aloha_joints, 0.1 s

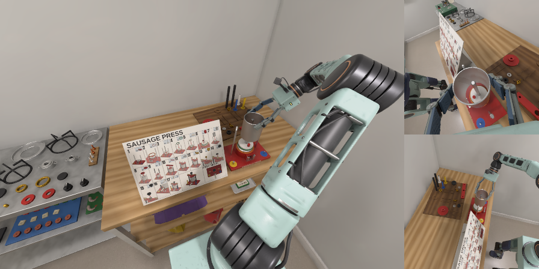R joints 70 46 24 70 18 90 -125, 430 -323 261, 21 65 -73, 95 -30 0, 92. Torso joints 430. Base. Camera -3 105 709, 67 -25 -70, -36 -93 0
[1.215, 0.809, 0.425, 1.222, 0.322, 1.578, -2.177, 0.67, 0.430, 0.000, 0.000, 0.000]

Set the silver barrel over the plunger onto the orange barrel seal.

[1.208, 0.881, 0.424, 1.222, 0.309, 1.544, -2.224, 0.59, 0.430, 0.000, 0.000, 0.000]
